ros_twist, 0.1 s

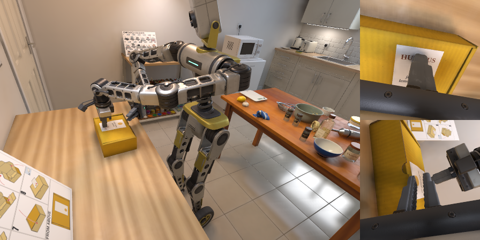R 391 -117 943, 82 56 -11, 14 -1 99, 12. L 516 -112 936, -1 -17 -98, -7 -98 17, 0. Base. Camera 674 692 1466, -51 -68 -53, -83 55 10

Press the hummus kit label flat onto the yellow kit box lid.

right_twist: {linear: {x: -0.090, y: -0.049, z: 0.017}, angular: {x: 0.06, y: -0.06, z: 0.50}}
right_gripper: {position: 0.012}
left_twist: {linear: {x: 0.000, y: 0.000, z: 0.000}, angular: {x: 0.00, y: 0.00, z: 0.00}}
left_gripper: {position: 0.000}
cmd_vel: {linear: {x: 0.000, y: 0.000}, angular: {z: 0.00}}
